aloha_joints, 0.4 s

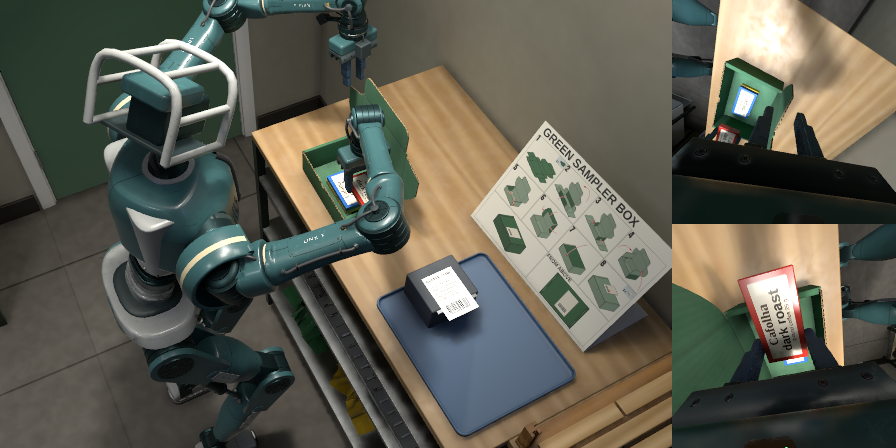R joints 113 21 -105 95 -69 82 -18, 446 -51 124, 0 0 -100, -100 5 0, 56. L joints 114 30 -96 70 -67 98 -35, 537 165 232, -1 -14 -99, 97 22 -4, 30. Torso joints 361. Base. Camera -161 -985 1490, 30 51 -81, 88 -47 3
[1.983, 0.527, -1.669, 1.218, -1.161, 1.715, -0.618, 0.27, 1.973, 0.374, -1.838, 1.665, -1.211, 1.428, -0.308, 0.51, 0.361, 0.000, 0.000, 0.000]

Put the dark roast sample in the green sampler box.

[1.982, 0.527, -1.669, 1.217, -1.161, 1.715, -0.618, 0.27, 1.929, 0.167, -1.811, 1.515, -1.210, 1.416, -0.247, 0.42, 0.361, 0.000, 0.000, 0.000]
